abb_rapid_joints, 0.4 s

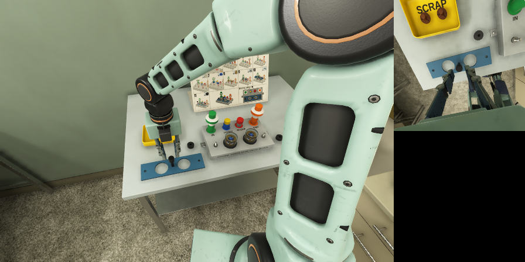R joints -8 20 42 116 -18 50 39, 328 284 99, 0 -1 -100, 35 -94 1, 34. Torso joints 327. Base. Camera -3 145 611, 65 8 -75, 13 -99 0
MoveAbsJ [-8.0,20.0,41.8,116.5,-17.7,50.0,39.4], vmax, fine, tool0;
g_MoveTo 34.0;
Set_torso [326.9];
Set_base [0.0,0.0,0.0];

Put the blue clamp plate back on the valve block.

MoveAbsJ [-7.8,20.2,41.8,116.7,-17.6,49.5,39.2], vmax, fine, tool0;
